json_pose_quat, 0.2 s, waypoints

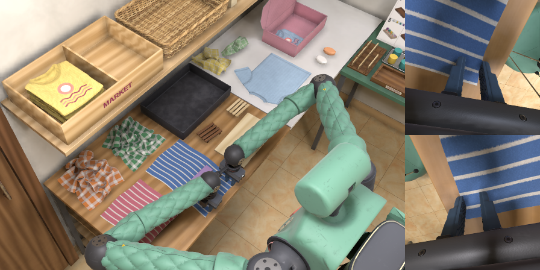R 521 -160 816, 0 0 -100, 100 4 0, 22. L 507 9 816, 0 0 -100, -99 -14 0, 22. Base. Camera -25 700 2474, 39 -46 -80, -73 -68 4
{"right": {"position": [0.521, -0.160, 0.816], "rotation": [0.002, -0.693, -0.721, 0.000], "gripper": 0.022}, "left": {"position": [0.507, 0.009, 0.816], "rotation": [0.001, 0.756, -0.654, -0.001], "gripper": 0.022}, "base": [0.000, 0.000, 0.000]}

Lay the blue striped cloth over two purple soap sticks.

{"right": {"position": [0.521, -0.159, 0.813]}, "left": {"position": [0.507, 0.010, 0.814]}}
